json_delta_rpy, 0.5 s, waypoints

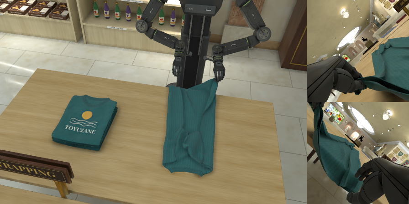R 377 -86 839, 44 0 -90, 90 1 44, 37, tips 13 14 104, 17 63 105, 3 64 105, -11 64 102, -23 66 92. L 467 151 902, 55 6 -83, -83 -9 -56, 0, tips 13 -34 105, 18 -42 106, 4 -39 105, -11 -38 102, -23 -40 92. Base. Camera 1850 -50 2055, -70 -10 -71, -15 99 1

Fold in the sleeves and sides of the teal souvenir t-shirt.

{"right": {"position": {"x": -4.8, "y": -28.2, "z": 41.3}, "rotation": {"roll": -0.3, "pitch": 9.0, "yaw": 3.2}, "thumb": {"thumb_x": -0.3, "thumb_y": -0.5, "thumb_z": 0.1}, "index": {"index_x": 0.0, "index_y": -0.1, "index_z": 0.0}, "middle": {"middle_x": -0.2, "middle_y": -0.5, "middle_z": -0.5}, "ring": {"ring_x": 0.0, "ring_y": -0.8, "ring_z": -0.3}, "little": {"little_x": -0.3, "little_y": -0.6, "little_z": 0.3}}, "left": {"position": {"x": -2.4, "y": -7.5, "z": 2.0}, "rotation": {"roll": -0.4, "pitch": 3.2, "yaw": -0.1}, "thumb": {"thumb_x": 4.9, "thumb_y": -37.2, "thumb_z": -22.3}, "index": {"index_x": -3.5, "index_y": 22.1, "index_z": -12.1}, "middle": {"middle_x": 0.3, "middle_y": 10.2, "middle_z": -5.7}, "ring": {"ring_x": 0.0, "ring_y": 0.1, "ring_z": 0.0}, "little": {"little_x": 0.1, "little_y": 0.0, "little_z": 0.0}}, "base": {"forward": 0.3, "left": 0.0, "turn_left": 0.0}}
